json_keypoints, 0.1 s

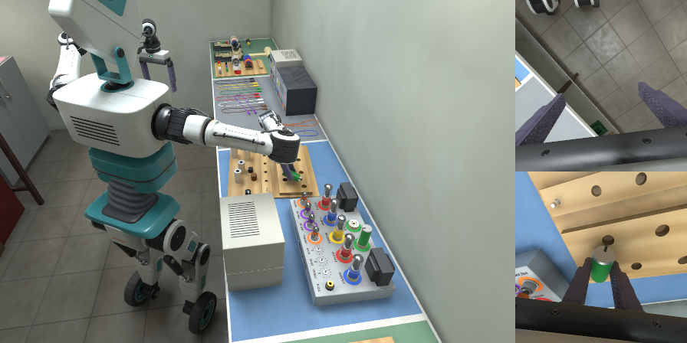R 341 -511 68, 1 -40 -92, 100 3 0, 32. L 479 177 283, 0 0 -100, 0 100 0, 128. Base. Camera -626 -763 916, 71 29 -64, 38 -93 -1
{"right": {"points": [339.4, -463.3, 178.5, 315.1, -512.0, 68.5, 366.8, -510.2, 68.4]}, "left": {"points": [479.2, 176.7, 402.7, 479.2, 250.7, 282.7, 479.4, 102.7, 282.7]}, "base": [0.0, 0.0, 0.000]}

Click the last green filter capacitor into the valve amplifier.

{"right": {"points": [339.3, -479.2, 192.2, 320.1, -509.2, 75.7, 361.8, -507.8, 75.9]}, "left": {"points": [479.3, 176.8, 402.7, 479.3, 250.8, 282.7, 479.4, 102.8, 282.7]}, "base": [0.1, 0.2, 0.000]}
